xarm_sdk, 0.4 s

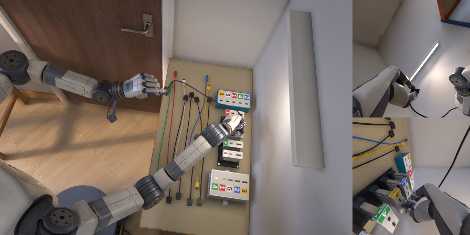R 716 -547 937, 22 -67 -71, 93 37 -7, 4, tips 15 38 125, 23 56 125, 7 56 126, -10 43 56, -22 42 50. L 607 -233 1163, 58 -77 -27, 2 35 -94, 0, tips 16 -35 124, 16 -53 126, 7 -45 63, -10 -43 56, -22 -42 51. Base. Camera 207 -480 2000, 37 17 -91, 50 -86 4
right.set_servo_cartesian([716.4, -546.8, 937.2, -174.6, 44.9, 115.7])
right.set_gripper_position(31)
right.move_thumb(14.7, 37.7, 124.7)
right.move_index(22.8, 56.4, 125.3)
right.move_middle(7.1, 56.1, 125.7)
right.move_ring(-10.1, 43.2, 55.6)
right.move_little(-22.0, 41.8, 50.4)
left.set_servo_cartesian([606.8, -233.2, 1163.4, -106.2, 12.7, -146.6])
left.set_gripper_position(0)
left.move_thumb(15.7, -34.9, 123.8)
left.move_index(16.4, -52.7, 125.7)
left.move_middle(6.5, -44.8, 63.1)
left.move_ring(-9.9, -43.3, 55.6)
left.move_little(-21.8, -41.6, 51.0)
base.move(0.0, 0.0, 0.0)

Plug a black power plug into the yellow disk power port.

right.set_servo_cartesian([715.9, -547.3, 929.7, -174.6, 44.8, 115.6])
right.set_gripper_position(0)
right.move_thumb(17.7, 62.0, 114.7)
right.move_index(20.9, 44.9, 120.5)
right.move_middle(5.6, 43.9, 119.6)
right.move_ring(-10.2, 43.4, 55.4)
right.move_little(-21.2, 41.0, 51.1)
left.set_servo_cartesian([606.7, -233.2, 1163.5, -106.2, 12.7, -146.6])
left.move_thumb(18.6, -56.7, 114.9)
left.move_index(21.0, -31.5, 115.8)
left.move_middle(6.5, -44.8, 63.0)
left.move_ring(-10.3, -42.7, 55.6)
left.move_little(-21.4, -41.5, 51.0)
